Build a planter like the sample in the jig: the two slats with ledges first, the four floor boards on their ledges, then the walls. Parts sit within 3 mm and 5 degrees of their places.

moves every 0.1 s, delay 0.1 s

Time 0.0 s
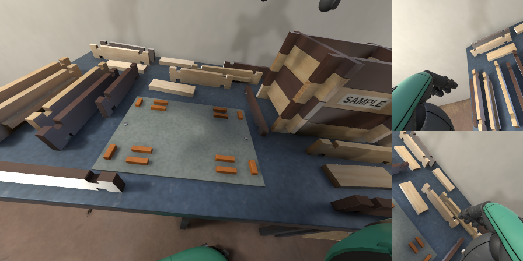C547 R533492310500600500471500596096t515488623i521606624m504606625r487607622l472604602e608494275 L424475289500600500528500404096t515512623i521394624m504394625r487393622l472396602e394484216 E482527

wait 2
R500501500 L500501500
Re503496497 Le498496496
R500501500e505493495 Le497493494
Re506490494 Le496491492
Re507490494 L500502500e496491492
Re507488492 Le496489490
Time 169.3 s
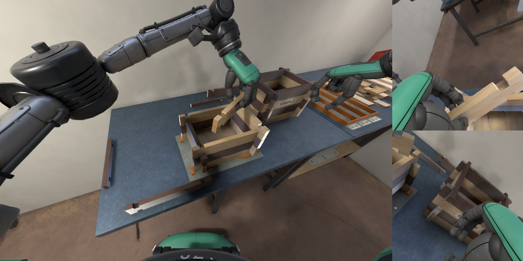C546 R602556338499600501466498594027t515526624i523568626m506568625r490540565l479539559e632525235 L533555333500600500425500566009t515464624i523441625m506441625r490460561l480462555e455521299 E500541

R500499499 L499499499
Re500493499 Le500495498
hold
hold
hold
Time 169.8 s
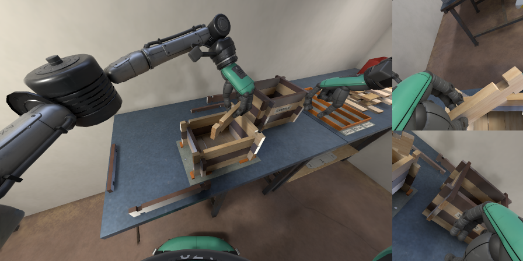C545 R602560339499600502466498594027t515526624i523568626m506568625r490540565l479539559e632527236 L533560334500600500425500566009t515464624i523441625m506441625r490460561l480462555e454523300 E500541

R500499500
hold
L500499500 B500499501
B500494509
B501487522
B502478537
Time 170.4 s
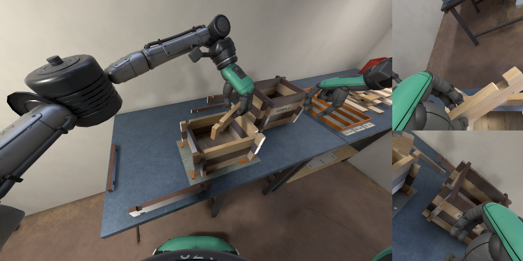C545 R602560339499600502466498594027t515526624i523568626m506568625r490540565l479539559e632527236 L533560334500600500425500566009t515464624i523441625m506441625r490460561l480462555e455524300 E500541

L503500501500500501500 B503470550
B504464561
B505460568
B506458573
B506457574
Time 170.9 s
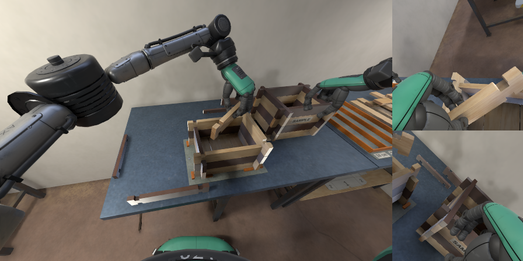C545 R602560339499600502466498594027t515526624i523568626m506568625r490540565l479539559e631527236 L533560334499600500425500566009t515464624i523441625m506441625r490460561l480462555e455523300 E500541

B506459572
B505462566
B504467558
B502473546
B501481533
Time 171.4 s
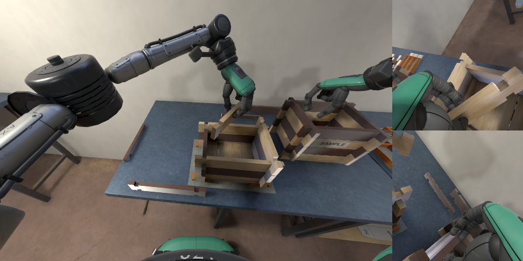C545 R602561339499600501466498594027t515526624i523568626m506568625r490540565l479539559e632527238 L533560334499600500425500566009t515464624i523441625m506441625r490460561l480462555e454523299 E500541

B501490518
B500495509
B497493512
B493486526
B489478541
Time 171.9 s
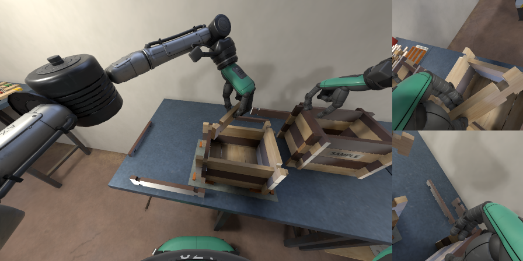C545 R602560339499600501466498594027t515526624i523568626m506568625r490540565l479539559e632527236 L533560334500600500425500566009t515464624i523441625m506441625r490460561l480462555e456523300 E500541

B487471552
B485465561
B484462568
B483460572
B484460572
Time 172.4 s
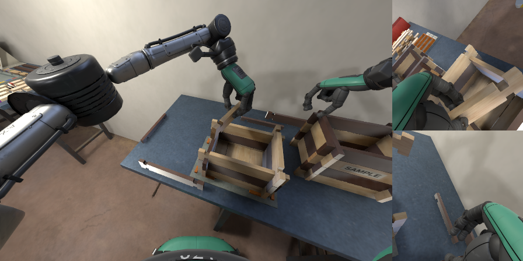C545 R602560339499600502466498594027t515526624i523568626m506568625r490540565l479539559e632527236 L533560334499600500425500566009t515464624i523441625m506441625r490460561l480462555e455523300 E500541

B484462569
B485465563
B487470555
B490476544
B492483531
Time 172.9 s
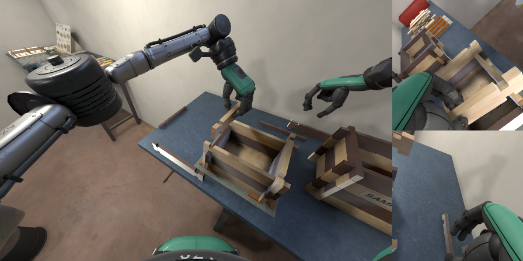C545 R602560339499600502466498594027t515526624i523568626m506568625r490540565l479539559e631527236 L533560334499600500425499566009t515464624i523441625m506441625r490460561l480462555e454523300 E500541

B495491517
hold
hold
hold
hold
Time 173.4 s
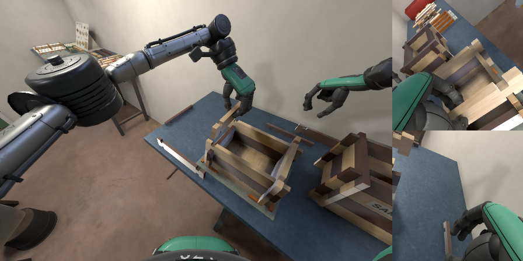C545 R602560339499600501466498594027t515526624i523568626m506568625r490540565l479539559e632527236 L533560334499600500425500566009t515464624i523441625m506441625r490460561l480462555e455523300 E500541

hold
L501499499
hold
hold
hold
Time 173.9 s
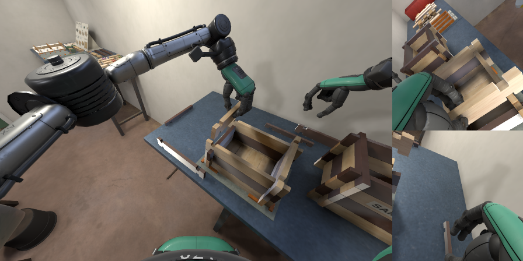C545 R602560339499600502466498594027t515526624i523568626m506568625r490540565l479539559e631527236 L533560334499600500425500566009t515464624i523441625m506441625r490460561l480462555e455523300 E500541

R507513501500504500500 L499511500499500499500
R517526502499509500500 L499522499
R532532505499518499500 L498527499499500498500
R546531508499526499500 L498525500499500498500
R555531510498531499500 L498515500
